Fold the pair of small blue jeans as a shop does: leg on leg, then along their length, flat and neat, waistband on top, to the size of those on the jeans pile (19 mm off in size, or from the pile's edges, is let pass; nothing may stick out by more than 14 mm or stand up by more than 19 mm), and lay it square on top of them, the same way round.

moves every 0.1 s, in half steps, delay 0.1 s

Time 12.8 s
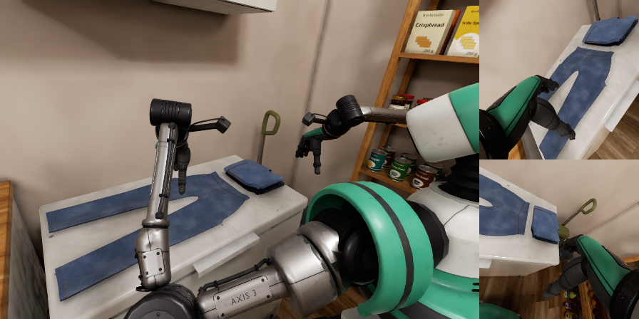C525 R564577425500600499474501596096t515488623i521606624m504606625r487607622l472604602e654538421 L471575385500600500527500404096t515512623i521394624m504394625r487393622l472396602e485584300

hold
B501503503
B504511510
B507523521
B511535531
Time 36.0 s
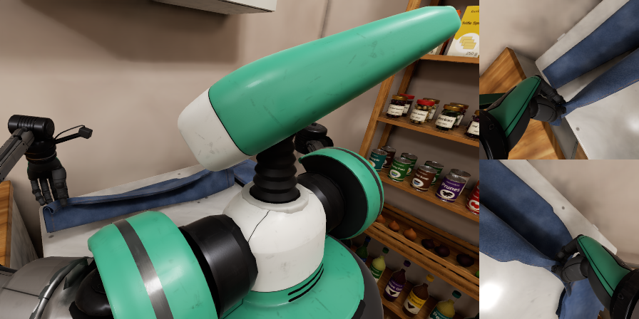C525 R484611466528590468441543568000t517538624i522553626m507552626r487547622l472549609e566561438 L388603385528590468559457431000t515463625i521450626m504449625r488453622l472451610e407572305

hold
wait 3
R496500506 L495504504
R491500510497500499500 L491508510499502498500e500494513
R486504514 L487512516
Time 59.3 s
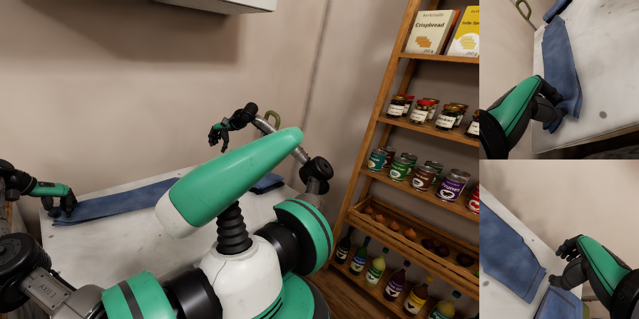C525 R486593481487598512424482563046t514516624i521577626m504578626r488578622l473580609e580596444 L366634408504600505430506429005t513466625i521447626m504446626r487452622l472451609e401601333

L500506500t503483495
Li499509496
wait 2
L500496500
L502492499498500501500
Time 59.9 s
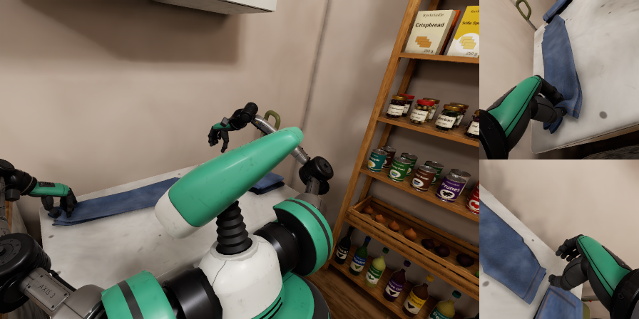C525 R486593481487598512424482563046t514516624i521577626m504578626r488578622l473580609e580596444 L366634408504600504430506429005t513466625i521446626m504446626r487453622l472451609e401601333

L504486500496500501500i499510497
L507480502497500503500
L508474504497500503500
L510474503497500503500
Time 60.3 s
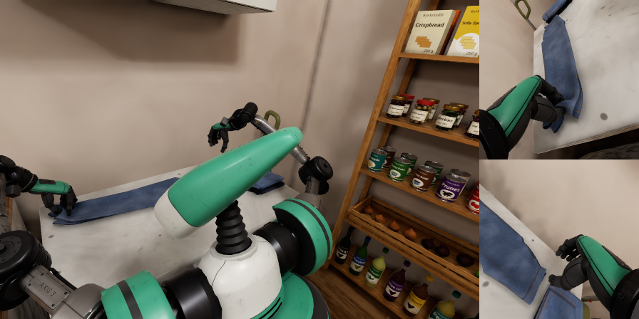C525 R486593481487598512424483563046t514516624i521577626m504578626r488578622l473580609e580596444 L367631408503600502430504429004t514465625i522446627m504446626r487453622l472451609e402599334

L513472506495500504500
L513470506495500504500
L516468509494500507500
L519466510494500507500
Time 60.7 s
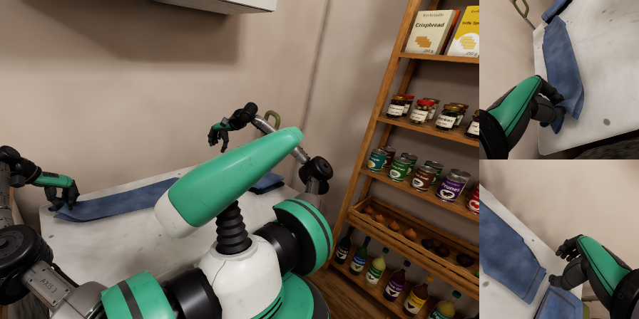C525 R486593481487598512424483563046t514516624i521577626m504578626r488578622l473580609e580596444 L369625409500600499430499429003t514465625i522446627m504446626r487453622l472451609e403596335

L524466512492500507500
L524468512492500507500
L527472515493500509500
L525476516493500509500
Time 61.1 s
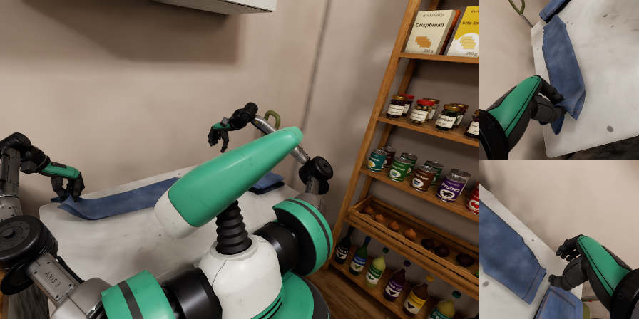C525 R486593481487598512424483563046t514516624i521577626m504578626r488578622l473580609e580596444 L374618412495600494430492429003t514465625i522446627m504446626r487453622l472451609e405592338

L529478519492500507500
L532480522492500507500
L534480523494502507500
L536482523494502507500
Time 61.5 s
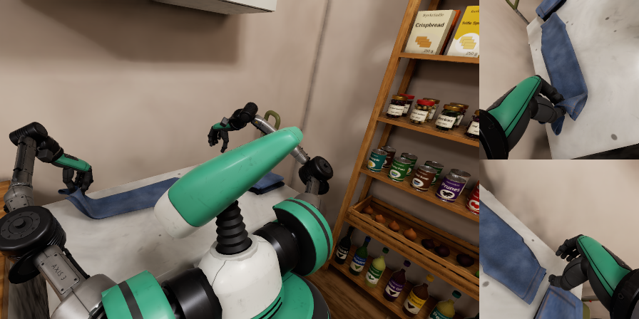C525 R486593481487598512424483563046t514516624i521577626m504578626r488578622l473580609e580596444 L380614416489599488431484430003t514465625i522446627m504446626r487453622l472451609e408589342

L536486523492502507500
L534490523492500507500
L535494525494502507500e522484524
L534498523494502507500
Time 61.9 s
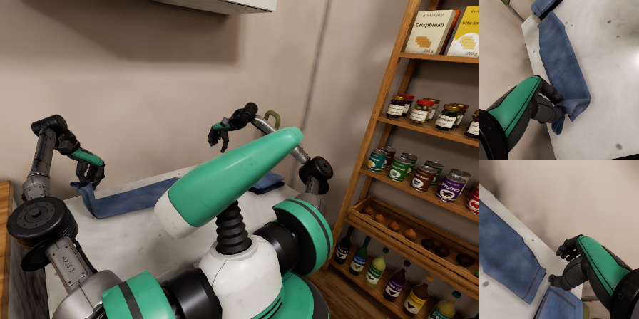C525 R486593481487598512424483563046t514516624i521577626m504578626r488578622l473580609e580596444 L387611421484597483431477431003t514465625i522446627m504446626r487453622l472451609e413586347

L533502524495502508500
L532508522494502507500
L532514522494502507500
L532518522494502507500
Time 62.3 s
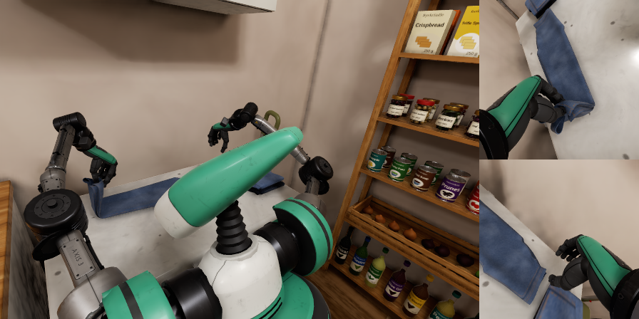C525 R486593481487598512424483563046t514516624i521577626m504578626r488578622l473580609e580596444 L393612426479596480431471434003t514465625i522447627m504446626r487453622l472451609e416585351

L531518520494502507500
L531518520494502507500
L527518520494502507500
L525518521496502506500
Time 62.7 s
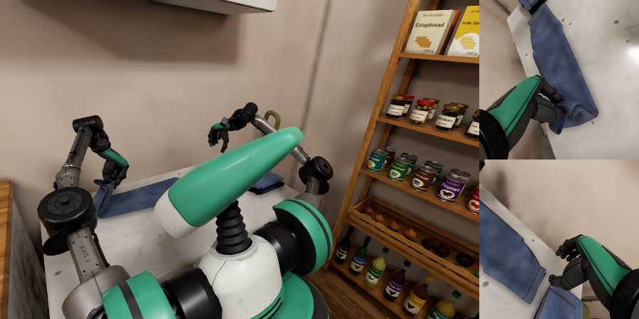C525 R486593481487598512424483563046t514516624i521577626m504578626r488578622l473580609e580596444 L399616430474593475432464436003t514465625i522447626m504446626r487453622l472451609e420586355

L523518517496502506500
L521520516496502506500
L520522514497502503500
L520522514497502503500
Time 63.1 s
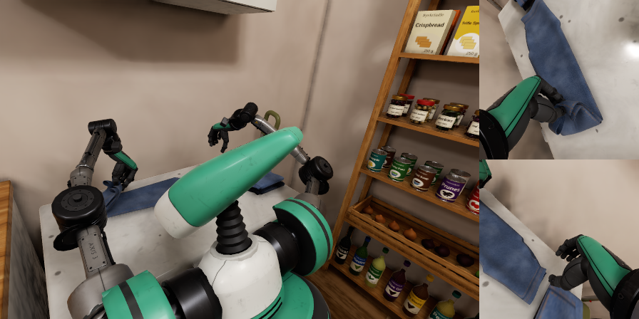C525 R486593481487598512424483563046t514516624i521577626m504578626r488578622l473580609e580596444 L404620434470591473432459439003t514465625i522447626m504446626r487453622l472451609e423588359

L518522513497502503500
L518522513497502503500
L514522510497502503500
L514520510497502503500
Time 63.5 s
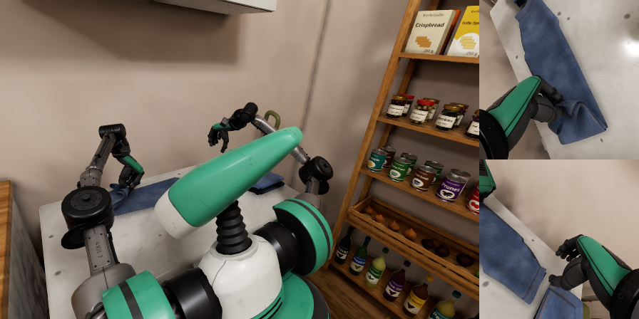C525 R486593481487598512424483563046t514516624i521577626m504578626r488578622l473580609e580596444 L407625436468590471432457440003t514465625i522447626m504446626r487453622l472451609e425590361

L512518508499502503500
L509516507499502503500
L506510504
hold
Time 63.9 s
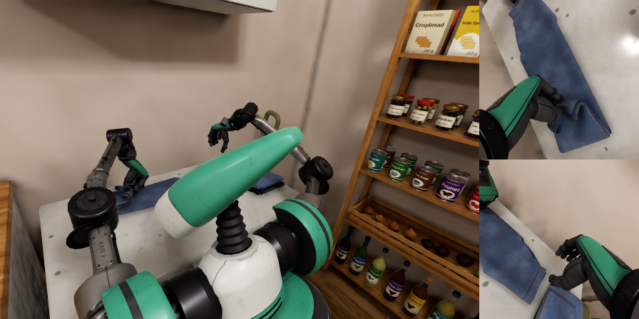C525 R486593481487598512424483563046t514516624i521577626m504578626r488578622l473580609e580596444 L409629438466589470432454442003t514465625i522447626m504446626r487453622l472451609e426591363

hold
hold
L500498500501500497500t502489497i499506498m500501499r500496500l499497501
L502498499503500497500t501504500i500490501m499488501r499482502l496485503
L502498499506500493500t501522500i500474500m499474500r498467501l499470502
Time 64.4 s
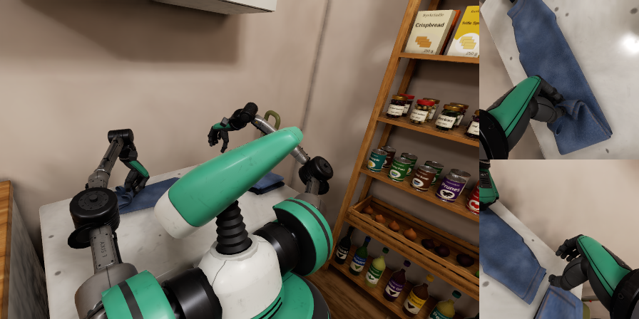C525 R486593481487598511424483563046t514516624i521577626m504578626r488578622l473580609e580596444 L409629438466589471432455442004t514465625i522446627m504445626r487451622l472450610e426592362

L501498497506500493500t501528499i500467499m500472499r500469500l501471500
L501498497508500493500t501524499i499477498r502482498l503476497e478496482
L502498499507500491500t500512499i499489498m500490499r502490498
L501496497507500491500m500496500r501494499l501492498
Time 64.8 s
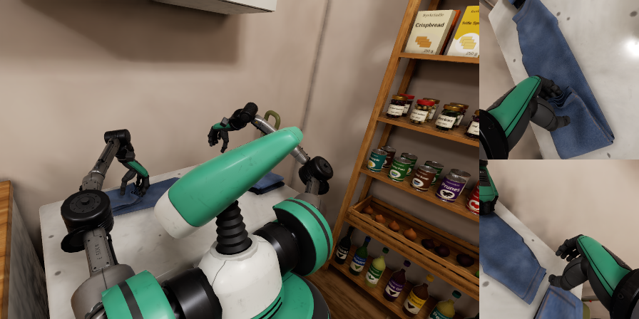C525 R486593481487598511424483563046t514516624i521577626m504578626r488578622l473580609e580596444 L410629438471592475430461440060t515491624i521415626m504417625r487419622l472416610e422591359

L502498499509500490500t500501500l501497499
L502498499509500490500
L502498499509500490500
L502496499509500490500
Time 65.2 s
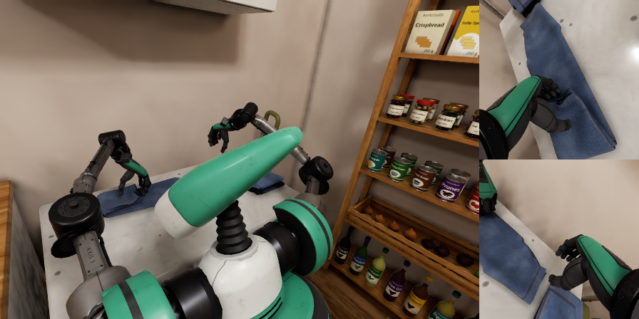C525 R486593481487598511424483563046t514516624i521577626m504578626r488578622l473580609e580596444 L411629439477595481428470438064t515493624i521414625m504414625r488413622l473412609e418593356

L500496500508500488500
L500496500508500488500
L500496500508500488500
L500496500509500490500
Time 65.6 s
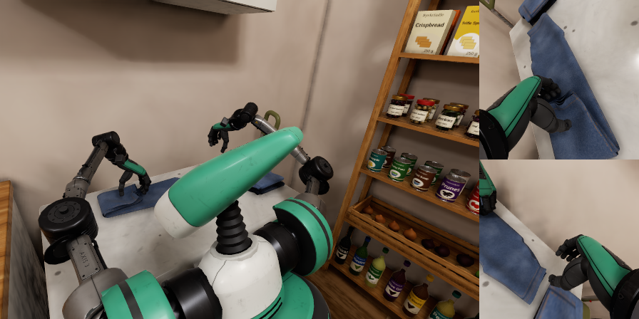C525 R486593481487598511424483563046t514516624i521577626m504578626r488578622l473580609e580596444 L411628439485598487426480436064t515493624i521414625m504414625r488413622l473411609e415594353

L502496499507500491500
L502494499507500491500
L502494499507500491500
L500494500507500491500
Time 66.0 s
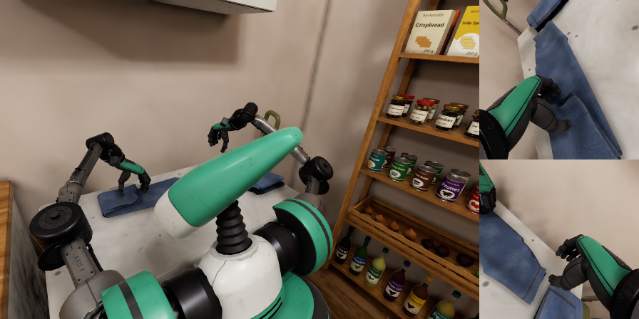C525 R486593481487598511424483563046t514516624i521577626m504578626r488578622l473580609e580596444 L411628439491599493424488436064t515493624i521414625m504414625r488413622l473411609e413596351

L500496500506500493500
L500496500506500493500
L502496499504500494500
hold
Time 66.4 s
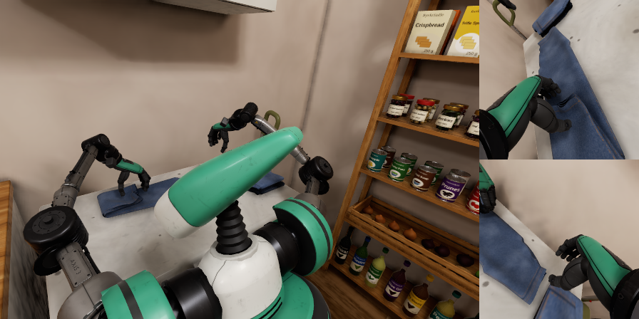C525 R486593481487598511424483563046t514516624i521577626m504578626r488578622l473580609e580596444 L412627439496600497424495435064t515493624i521414625m504414625r488413622l473411609e411597350

hold
hold
L497496497
L495492493
L492490490
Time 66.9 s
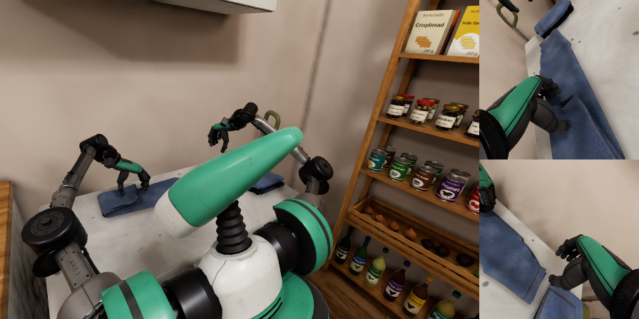C525 R486593481487598511424483563046t514516624i521577626m504578626r488578622l473580609e580596444 L411626439497600497424496435064t515493624i521414625m504414625r488413622l473411609e411597349

L491492488502500499500
L491494488
L491496486e491494486
L486496484
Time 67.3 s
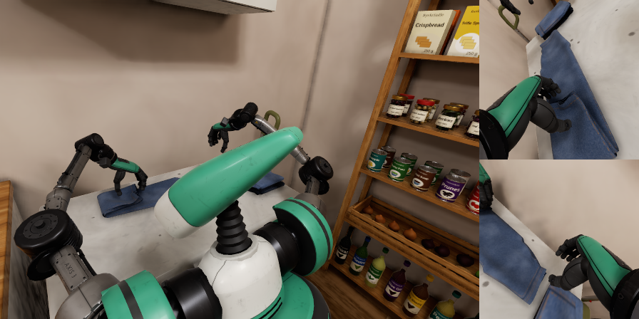C525 R486593481487598511424483563046t514516624i521577626m504578626r488578622l473580609e580596444 L409625436498600498424497435064t515493624i521414625m504414625r488413622l473411609e409597347

L484498480
L483500478
L484500480
L488500485
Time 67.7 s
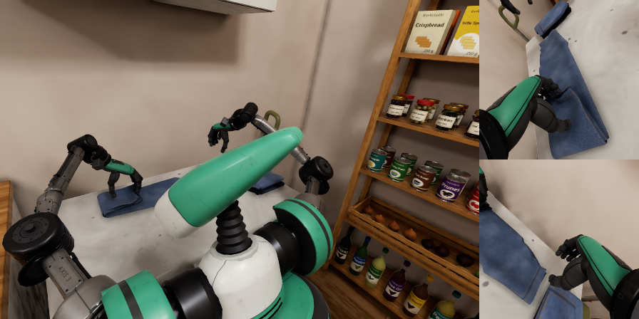C525 R485593481487598511424483563046t514516624i521577626m504578626r488578622l473580609e580596444 L406625432498600498424497435064t515493624i521414625m504414625r488413622l473411609e407597343

L494502489
L500508496
L504516499
L505520502
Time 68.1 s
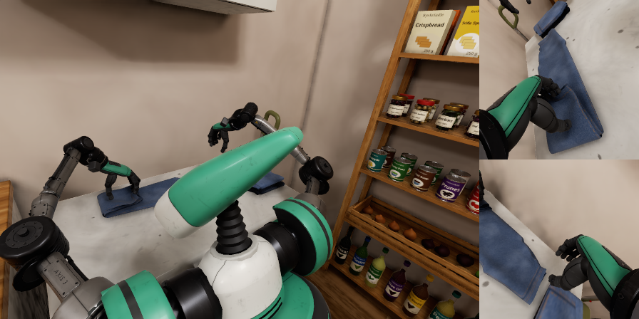C525 R486593481487598511424483563046t514516624i521577626m504578626r488578622l473580609e580596444 L406627431498600498424497435064t515493624i521413625m504414625r488413622l473411609e406598342

L505520502
L508516504
L508514504
L506512504
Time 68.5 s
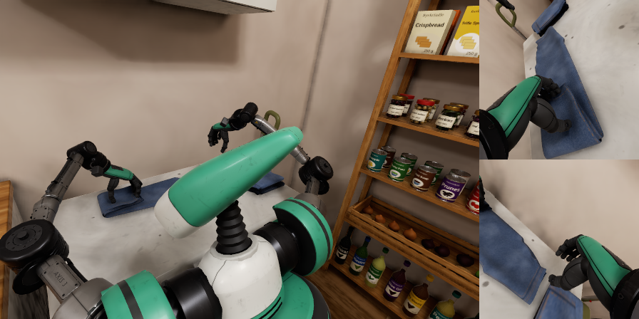C525 R486593481487598511424483563046t514516624i521577626m504578626r488578622l473580609e580596444 L407630432497600498424497435064t515493624i521413625m504414625r488413622l473411609e405600341

L506510504
hold
hold
L500500500
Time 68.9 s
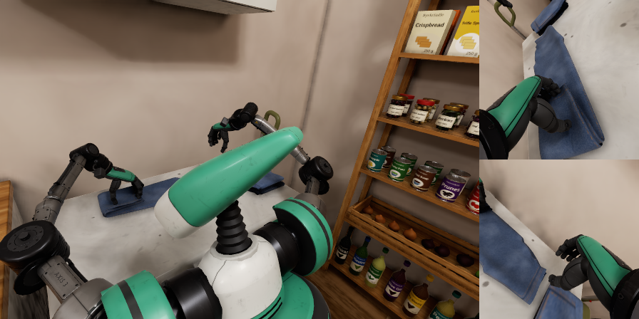C525 R486593481487598512424483563046t514516624i521577626m504578626r488578622l473580609e580596444 L407632433498600498424497435064t515493624i521414625m504414625r488413622l473411609e405601342

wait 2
L500502500t500499500i501500500
L500504500m500499500
L499506498
Li500500501
L500504500
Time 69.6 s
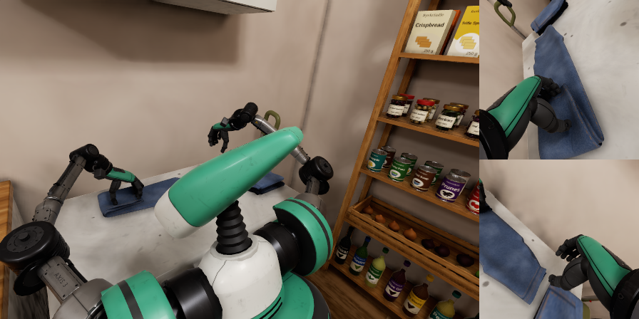C525 R486593481487598512424482563046t514516624i521577626m504578626r488578622l473580609e580596444 L407632432498600498424497435064t515493624i521414626m504414625r488413622l473411609e405601342

hold
L502506499r499500500
hold
L500506500
Li500500499r500499500
hold
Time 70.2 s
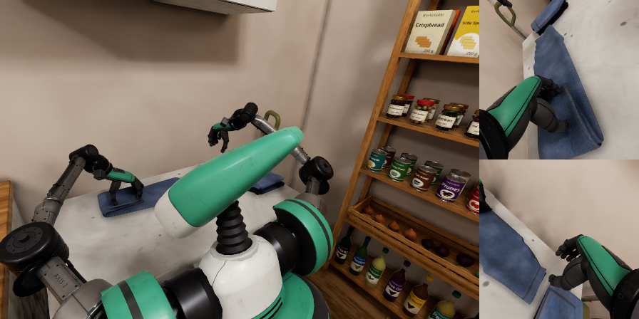C525 R486593481487598512424482563046t514516624i521577626m504578626r488578622l473580609e580596444 L407633432498600499424497435064t515493624i521414626m504414625r487413622l473411609e405601341

L500508500
hold
hold
L500496500
R501500497498500501500 L502486499498498501500
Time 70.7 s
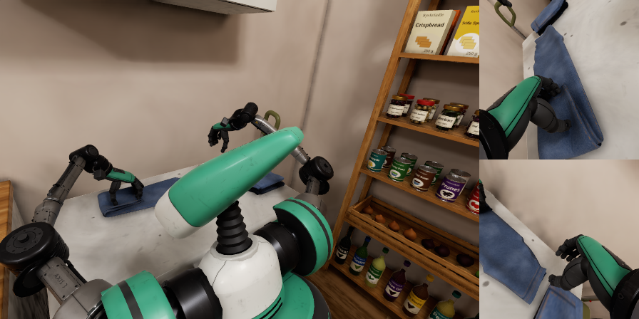C525 R486593481487598512424482563046t514516624i521577626m504578626r488578622l473580609e580596444 L407633432498600499424497435064t515493624i521414625m504414625r487413622l473411609e405601341

R503498497 L502478499497496499500
R504498494 L502476499499496498500
R504498494 L501476497500494500500
R504498494 L501480497500492500500
